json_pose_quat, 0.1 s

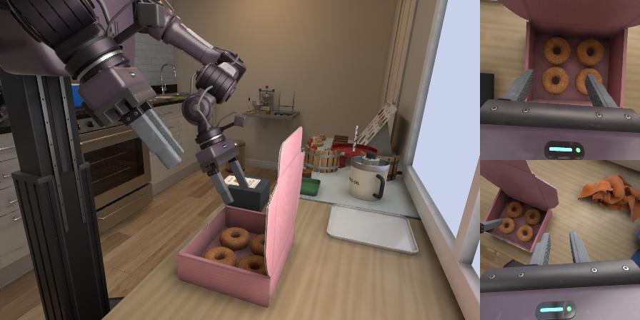R 473 -218 315, 50 28 -82, 48 -88 0, 30. L 456 49 152, 48 0 -87, -1 -100 0, 82. Base. Camera 697 -522 424, -36 88 -30, 92 38 2
{"right": {"position": [0.473, -0.218, 0.315], "rotation": [0.075, -0.924, -0.237, -0.292], "gripper": 0.030}, "left": {"position": [0.456, 0.049, 0.152], "rotation": [0.002, 0.968, -0.004, 0.250], "gripper": 0.082}, "base": [0.000, 0.000, 0.000]}

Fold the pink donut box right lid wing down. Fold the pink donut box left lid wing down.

{"right": {"position": [0.481, -0.215, 0.311], "rotation": [0.088, -0.914, -0.269, -0.291], "gripper": 0.027}, "left": {"position": [0.461, 0.063, 0.159], "rotation": [0.019, 0.965, -0.055, 0.254], "gripper": 0.042}}
